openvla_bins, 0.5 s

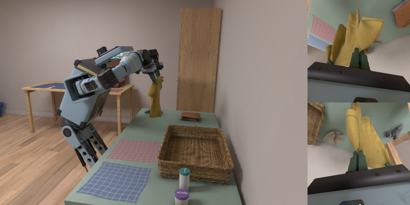R 5 -152 1552, 38 75 54, -69 -16 71, 3. L 38 -194 1727, 23 94 -24, 91 -13 39, 3. Base. Camera 622, 1 -97 -25

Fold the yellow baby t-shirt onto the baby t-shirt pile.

128 128 128 128 128 128 1 128 128 128 128 128 128 0 128 128 128
